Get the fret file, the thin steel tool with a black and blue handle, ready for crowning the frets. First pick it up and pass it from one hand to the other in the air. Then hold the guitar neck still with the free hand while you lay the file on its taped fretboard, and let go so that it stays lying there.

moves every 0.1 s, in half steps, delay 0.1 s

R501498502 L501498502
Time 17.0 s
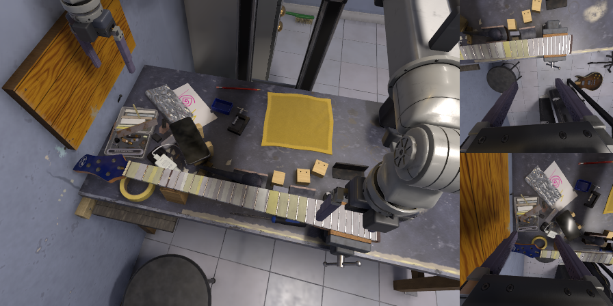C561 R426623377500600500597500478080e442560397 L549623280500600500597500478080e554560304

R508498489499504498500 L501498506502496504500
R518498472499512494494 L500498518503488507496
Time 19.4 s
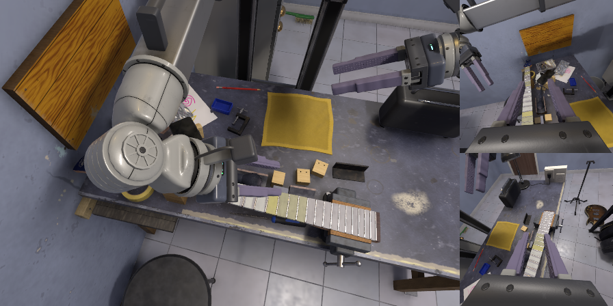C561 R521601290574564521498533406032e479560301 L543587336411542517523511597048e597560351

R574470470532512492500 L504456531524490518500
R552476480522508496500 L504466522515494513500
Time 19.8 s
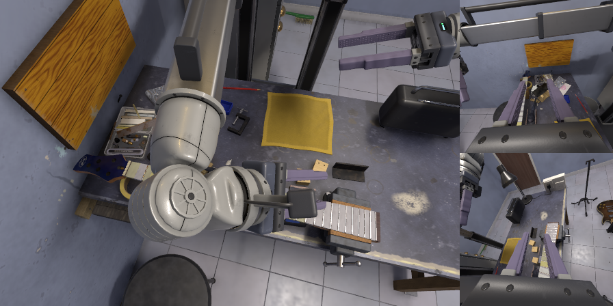C561 R533596285577557528494550414032e487560293 L543580341406531516517500599045e600560356

L499496503
L499498503500500500500
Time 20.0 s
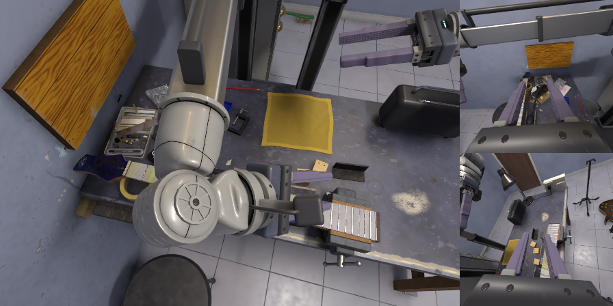C561 R533596285577557528494550414032e487560292 L543580341406531516517500599045e600560356

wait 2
R499502503 L499502503
R499508503 L499508503
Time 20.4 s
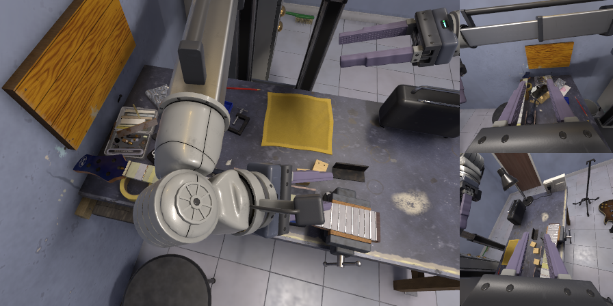C561 R533596285577557528494550413032e487560293 L543580341406531516517500599045e600560356

R499516503e498518501 L501516502e501518497
R498524501e500526500 L500524500e501526497
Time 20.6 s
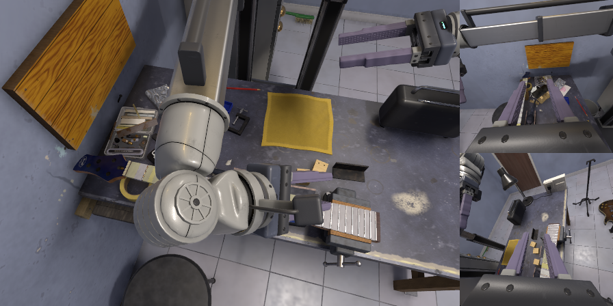C561 R533597285578557528495550414032e487562293 L543581341406531516517500599045e600562356

R498532501e500534500 L500532500e501534497
R500540500e500540500 L498538501e499540498
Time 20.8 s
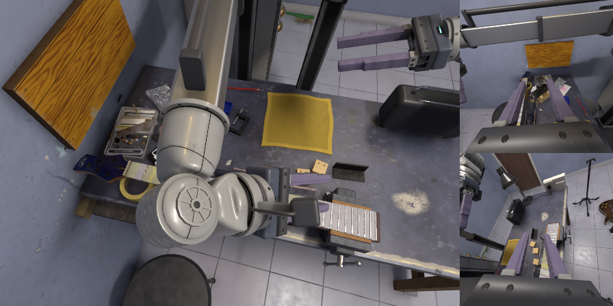C561 R533600285578557528495550414032e487565292 L543584341406531516517500599045e600565356

R501544502e501544502 L499544503e499544498
R501550502e504548503 L499552503e499548498
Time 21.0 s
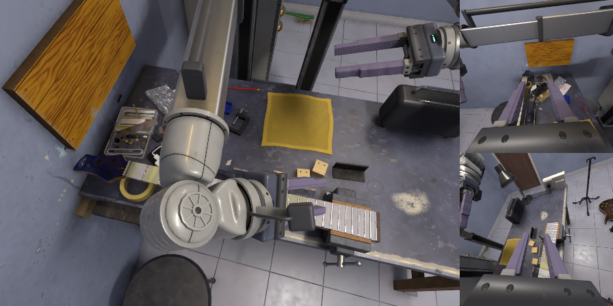C561 R533604285577557528494550413032e487570292 L543588341406531516517500599045e600570356

R499558503e504550503 L501558502e497550499
R499558503e504548503 L501558502e497548499
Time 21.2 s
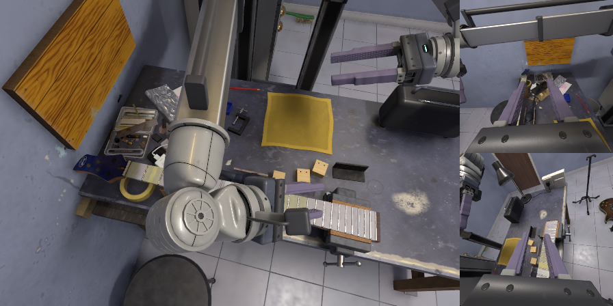C561 R533609285577557528494550413032e487575293 L543593341406531516517500599045e599575356

R499556503e504548503 L501554502e499548498
R501554502e503548501 L499552503e499548498
